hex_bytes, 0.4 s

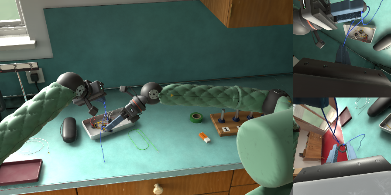R -154 729 880, -79 47 -39, -8 56 82, 28. L -181 634 933, 33 69 65, -90 43 0, 0. Camera 889, -1 56 83, 100 2 0

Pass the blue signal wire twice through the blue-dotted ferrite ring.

800800800800800800FFF8AE80D7F4800800800FFF
